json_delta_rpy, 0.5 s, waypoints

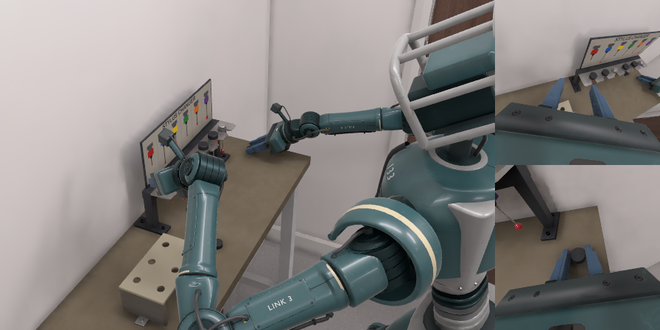R 693 -246 16, 78 32 -54, 38 -93 0, 29. L 540 246 260, 79 -22 -57, -27 -96 0, 48. Base. Camera -194 880 982, 51 -63 -59, -78 -63 1

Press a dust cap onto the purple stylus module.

{"right": {"position": {"x": -1.8, "y": 2.7, "z": 33.8}, "rotation": {"roll": 0.3, "pitch": 0.2, "yaw": -0.1}, "grip": 0.00}, "left": {"position": {"x": 0.1, "y": -0.3, "z": 0.4}}, "base": {"forward": 0.0, "left": 0.2, "turn_left": 0.0}}
